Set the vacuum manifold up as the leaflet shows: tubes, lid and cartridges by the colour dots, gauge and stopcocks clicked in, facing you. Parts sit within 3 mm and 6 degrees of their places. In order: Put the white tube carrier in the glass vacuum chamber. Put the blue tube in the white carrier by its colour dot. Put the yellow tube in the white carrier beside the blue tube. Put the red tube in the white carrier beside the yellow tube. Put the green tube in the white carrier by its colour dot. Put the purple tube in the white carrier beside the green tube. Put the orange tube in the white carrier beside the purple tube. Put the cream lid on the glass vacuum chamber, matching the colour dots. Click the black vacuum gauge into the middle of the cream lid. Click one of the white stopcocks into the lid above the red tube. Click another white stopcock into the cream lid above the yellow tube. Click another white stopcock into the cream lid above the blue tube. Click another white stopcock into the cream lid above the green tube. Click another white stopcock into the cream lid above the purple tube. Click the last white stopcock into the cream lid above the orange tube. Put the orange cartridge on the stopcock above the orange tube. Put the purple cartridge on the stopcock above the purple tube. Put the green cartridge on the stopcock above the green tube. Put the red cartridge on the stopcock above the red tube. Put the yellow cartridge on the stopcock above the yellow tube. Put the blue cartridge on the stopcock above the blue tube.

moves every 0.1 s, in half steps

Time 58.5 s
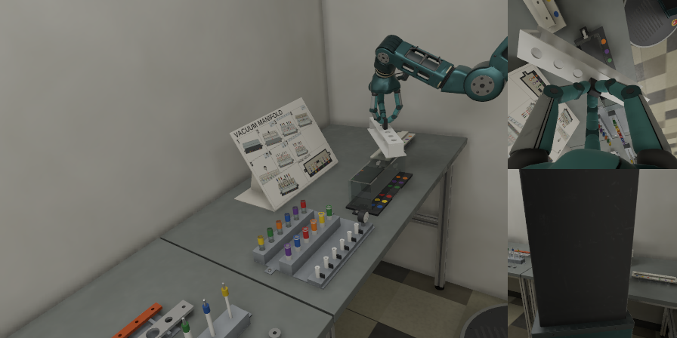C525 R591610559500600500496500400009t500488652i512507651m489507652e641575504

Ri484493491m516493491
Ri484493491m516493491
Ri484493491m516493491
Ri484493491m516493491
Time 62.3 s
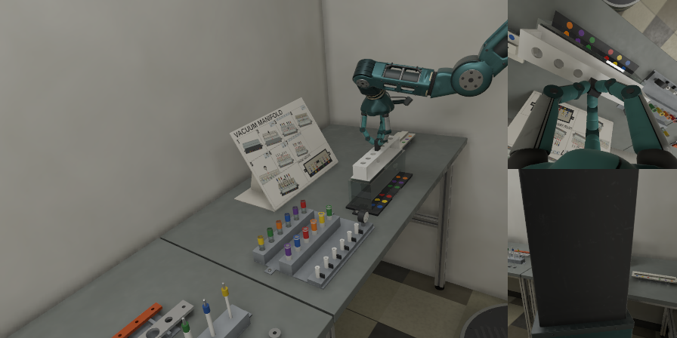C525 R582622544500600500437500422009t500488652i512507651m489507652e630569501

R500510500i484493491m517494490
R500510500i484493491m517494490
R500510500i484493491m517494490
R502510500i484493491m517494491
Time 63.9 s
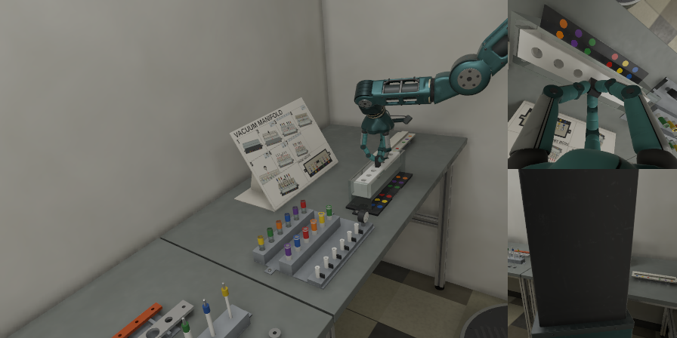C525 R582638544500600500437500422009t500487651i512507651m489507652e628568501

R500532500500500500500t500509496i485494492m516495492
R500518500t500504499i493497497m507498497
R500508500t500499500i501500500m499500500
hold
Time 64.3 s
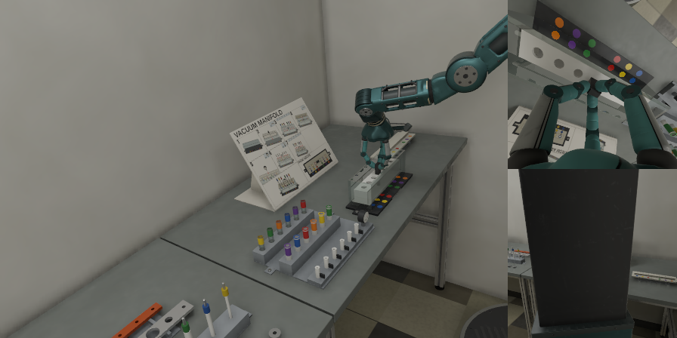C525 R582643544500600500437500422011t500487652i513507652m488507652e627566502

Rt500498499i501501499m499501499
R500496500t500498499i501501499m499501499
Rm498501500
R500498500t500498501m497501501
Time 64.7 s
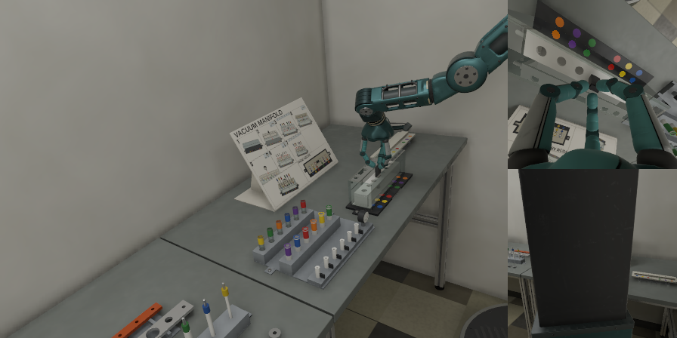C525 R582643544500600500437500422016t500484651i515508651m486508652e627566502

Rt500498501i501501501
Rt500498501
Ri501501501m499501500
Rt500499500
R500494500
R502486500
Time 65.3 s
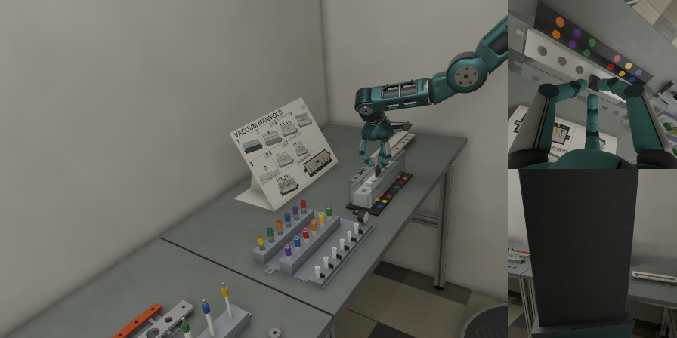C525 R581642544500600500437500422020t500482652i516509652m484509652e627566502

R500470498
R499456496
R498462488500496500500t500499500
R496484476500494500500
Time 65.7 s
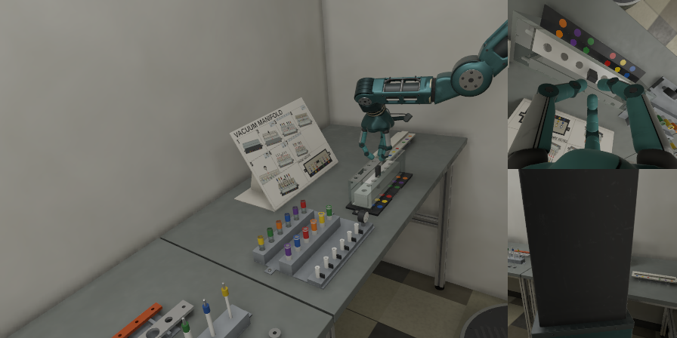C525 R581635543500600500438500421020t500481652i516509652m484509652e629569500

R496502472500494500500
R494508477500494500500
R496506488
R499504496
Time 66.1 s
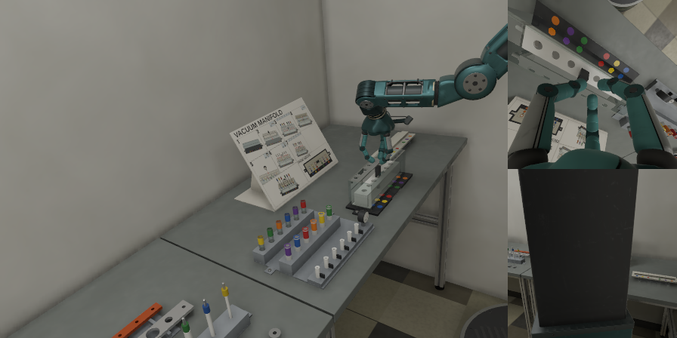C525 R580636539500600500441500419020t500481652i516509652m484509652e630570498

hold
hold
hold
B504500502
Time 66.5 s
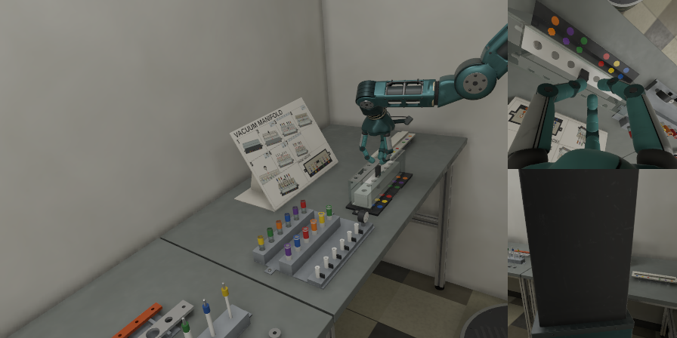C525 R580636539500600500441500419020t500481652i516509652m484509652e630570498

B514500507
B527500514
B539501520
R488506500 B548501526
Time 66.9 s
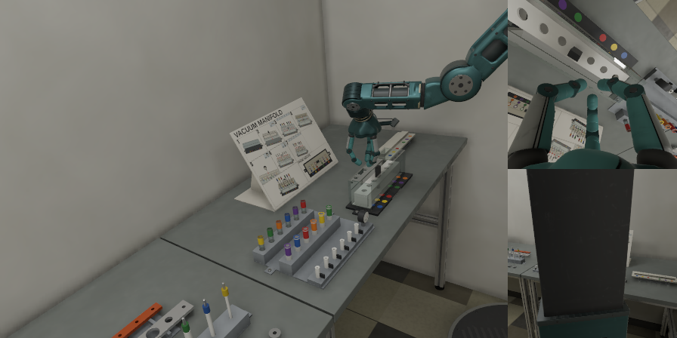C525 R569635536499600500444500417020t500481652i516509652m484509652e619570497

B557502530
B562502532
B565502533
B565502533
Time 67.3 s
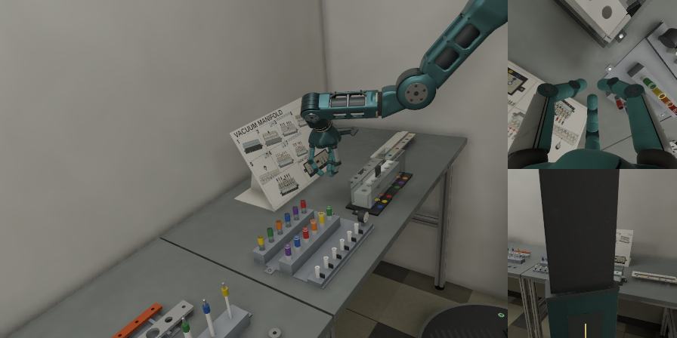C525 R533636527500600500453500412020t500481652i516509652m484509652e592570494

B562502532
B557502529
B549501525
B540501520
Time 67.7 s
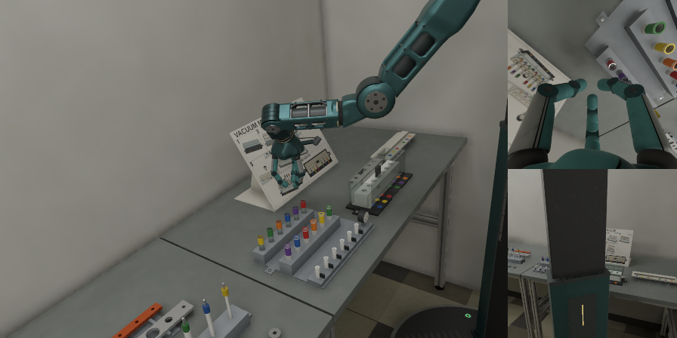C525 R506636517500600500460500408020t500481652i516509652m484509652e566570489

B528501514
R508496501 B515500507
hold
hold
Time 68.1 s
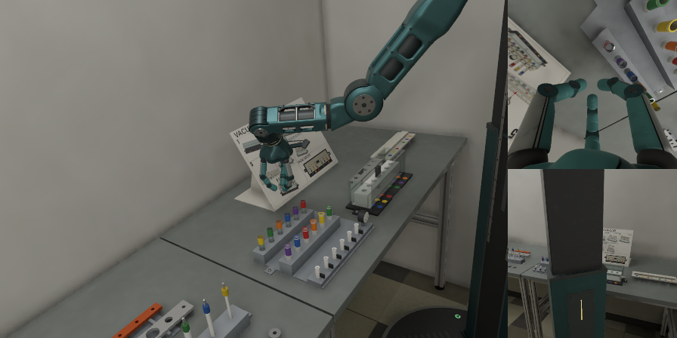C525 R499636514500600500462500408020t500481652i516509652m484509652e558570487

hold
hold
hold
hold
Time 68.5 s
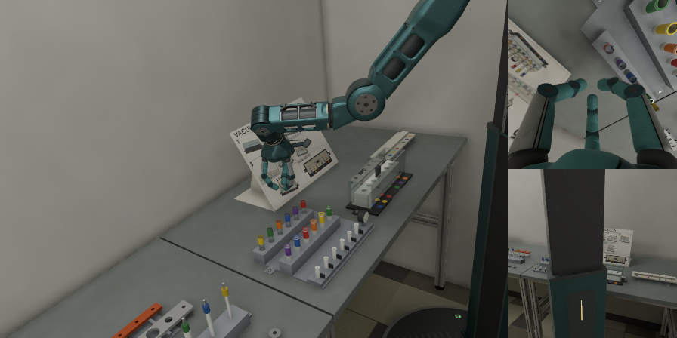C525 R500636515500600500462500408020t500481652i516509652m484509652e559570487

hold
hold
R502498502
hold
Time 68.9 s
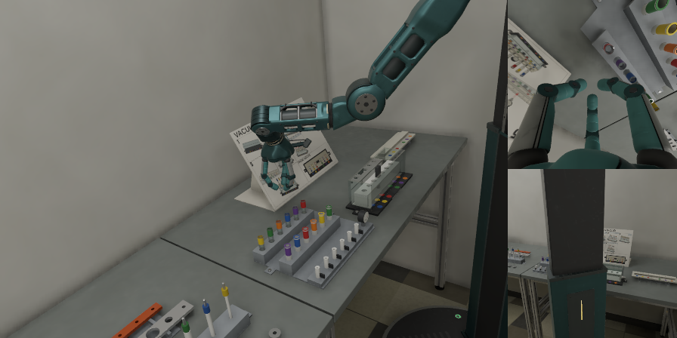C525 R501636515500600500462500407020t500481652i516509652m484509652e558570487

R500500498t500497500i503502500m497502500
R500502488500496500500
R502502473500492500500
R504502449500484500500
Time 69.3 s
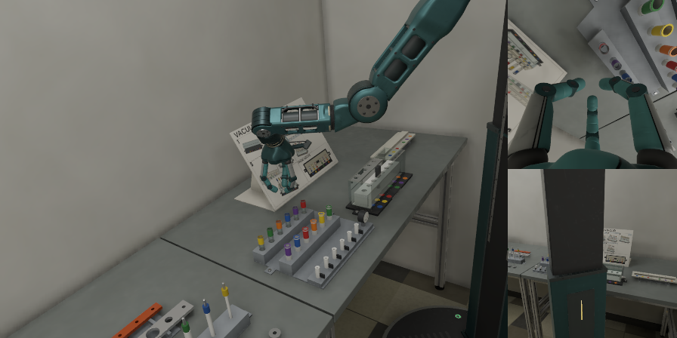C525 R501636511500600500466500406027t500478652i518511652m481511652e560571486

R505504428500478500500
R506512418500476500500
R504516420500478500500
R502518447500484500500
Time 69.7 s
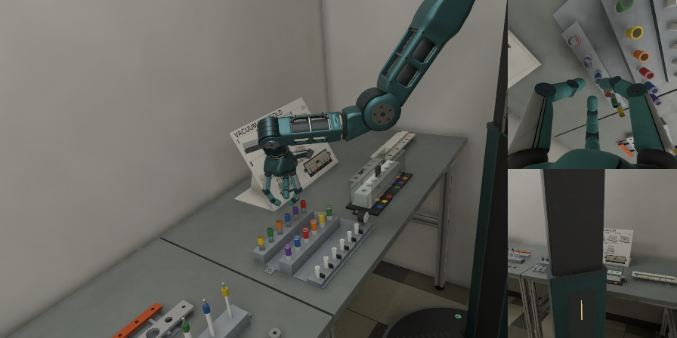C525 R501639494500600501482501402027t500478652i519511652m481511652e564575478

R500516476498492500500
R501512492
R501508496
hold
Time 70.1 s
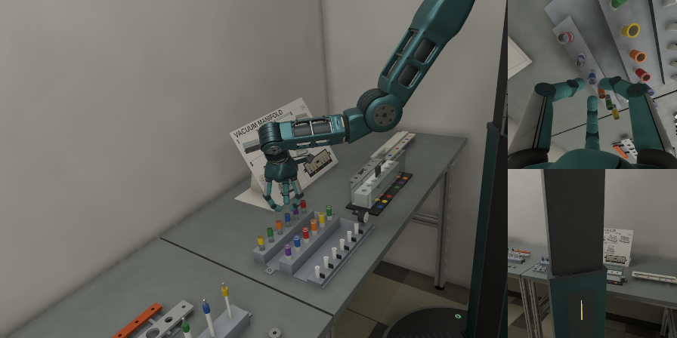C525 R502641492500600500484500401027t500478652i519511652m481511652e564575477

hold
hold
hold
hold
R500506502
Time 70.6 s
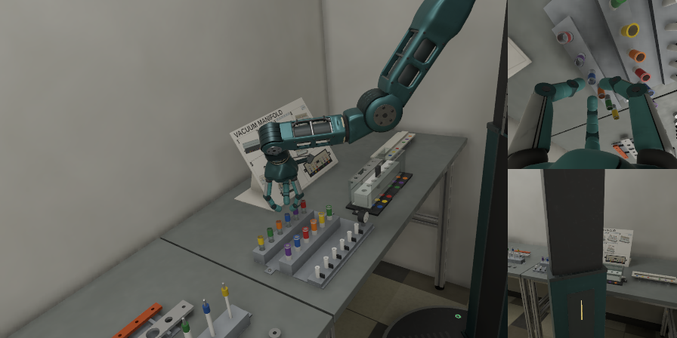C525 R502641492500600500484500401027t500478652i519511652m481511652e564575477

R500514502502498500500
R500526500
R500532498
R502528500
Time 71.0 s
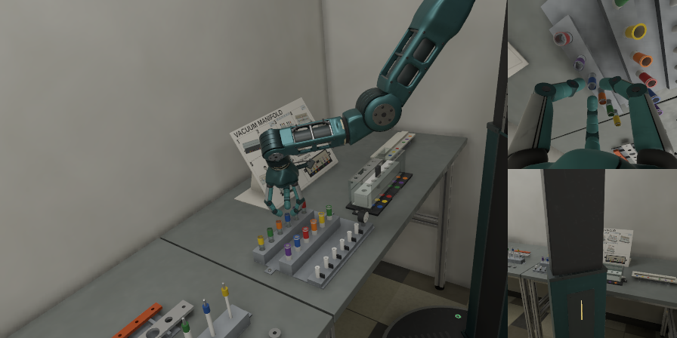C525 R502646492500600501485501401027t500478652i519511652m481511652e563574477

R500518500
R500508502
R500502500
hold
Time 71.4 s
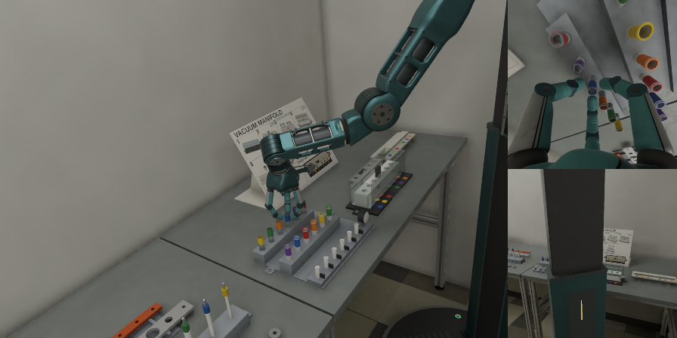C525 R502648493500600501485501401027t500478652i519511652m481511652e563574477

Rt500502500i498499500m502499500
R500500500t500507500i493496500m507496500
Rt500504500i497499500m503498500
Rt500504499i494497498m506497498
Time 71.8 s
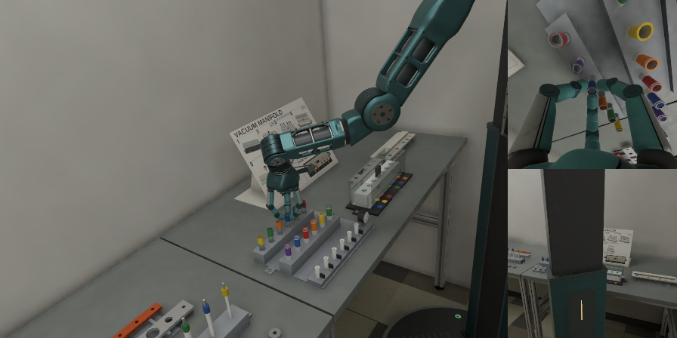C525 R502648492500600501485501401017t500483652i515508652m485509652e563574477

Rt500501500i499499500m502499500
Rt500504501i497498501m503498501
Rt500503501
Rt500499500i498499500m501500500
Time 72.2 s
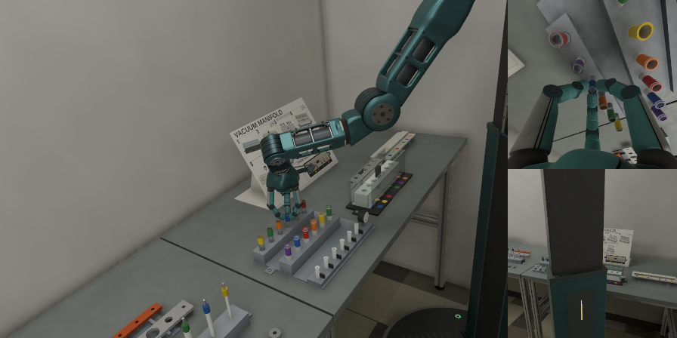C525 R502648493500600501485501401014t500485653i513508653m487508653e563574477

Rt500504497i493496496m507496496
Rt500509495i488493492m513492492
R500498500t500513494i485491490m516491490
R500488500
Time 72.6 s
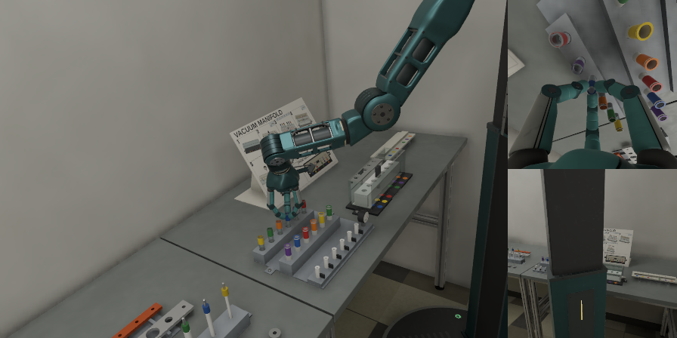C525 R502648492500600501485501401010t500485652i511506651m489507652e563574477

R500476500t500512494i487492492
R500452500
R502432500500500498500
R507424503500502498500
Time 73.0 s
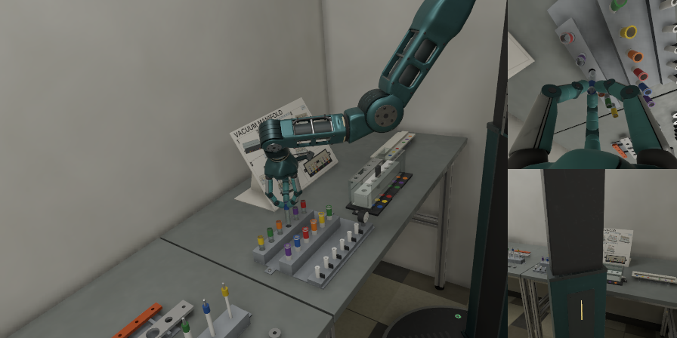C525 R502637492500600500484500401010t500485652i511506651m489506652e565575477

R516428510500504500500
R544444524500510500500
R572460536500514498500
R590470545500508498500
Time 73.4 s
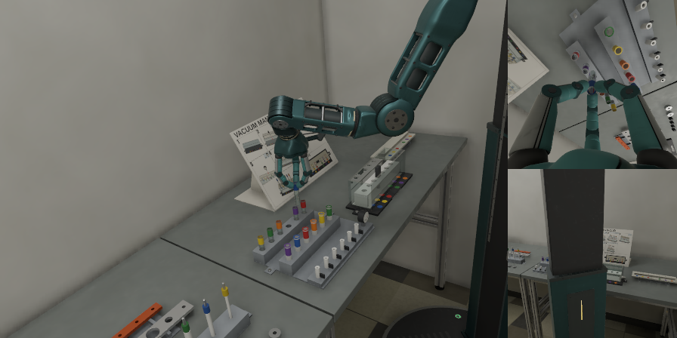C525 R513625498500600500477500403010t500485652i511506651m489506652e572579478

R597474550500498500500
R599478550
R599482550
R599484550502502498500
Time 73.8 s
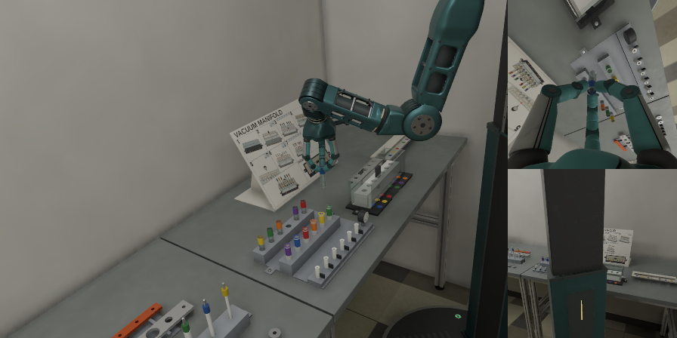C525 R531621507499600500479500402010t500485652i511506651m489506652e589586481

R599486550502506498500t500512494i487492492m513491491
R599490550500514498500i487492492m513491491
R599494550500522498500i487492492m513491492
R589502543502528498500i487491492m513491492
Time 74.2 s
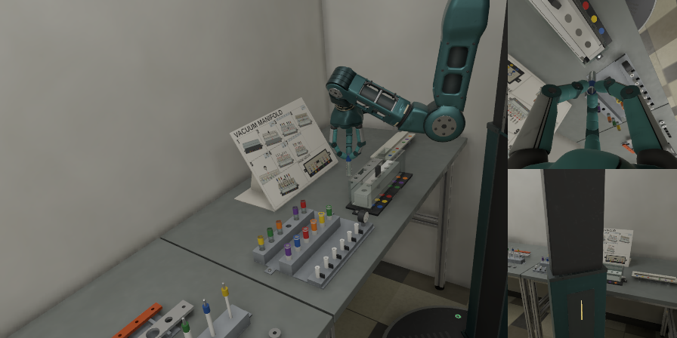C525 R553619517500600500470500405010t500485652i511506651m489506651e604588480

R574510537502530498500i487491492m513491492
R551526527502528498500i488491492m513491492
R526540514502526500500i488491492m513490492
R511550506502526500500i488491492m513490492
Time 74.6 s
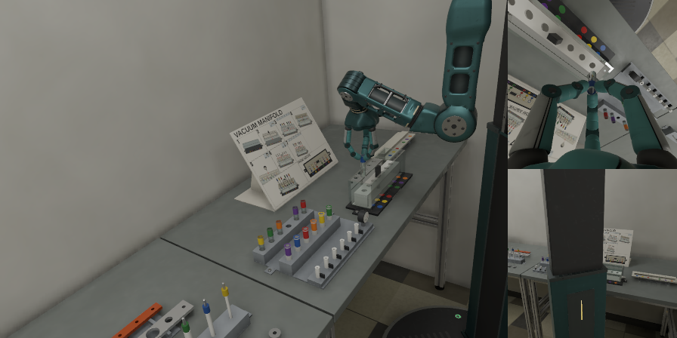C525 R565625523500600500449500414010t500485652i511506651m489506652e611589478

R502552502500524498500i488491492m513490492
R500542500500520498500i488491492m513490491
R500526500500516500500i488491492m513490491
R500514500i488491492m513490491
